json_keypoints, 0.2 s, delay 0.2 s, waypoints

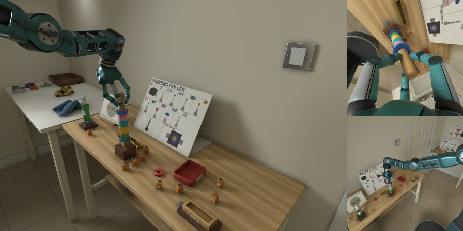R 575 296 1037, 25 -18 -95, 68 -67 30, 22, tips 0 -18 151, 18 11 152, -16 9 152. Base. Camera 348 -520 1351, 46 79 -41, 87 -50 2
{"arm": {"points": [545.6, 317.7, 1151.0, 560.9, 310.4, 1030.3, 589.6, 281.9, 1043.2], "thumb": [0.0, -18.3, 151.3], "index": [18.4, 10.6, 152.0], "middle": [-16.4, 9.5, 152.1]}, "base": [0.0, 0.0, 0.000]}

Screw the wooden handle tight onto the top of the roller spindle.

{"arm": {"points": [574.0, 328.0, 1152.3, 577.8, 309.3, 1033.0, 576.0, 283.1, 1040.2], "thumb": [0.0, -9.4, 147.8], "index": [5.2, 4.0, 145.4], "middle": [-2.5, 3.0, 145.3]}, "base": [0.1, 0.0, 0.000]}
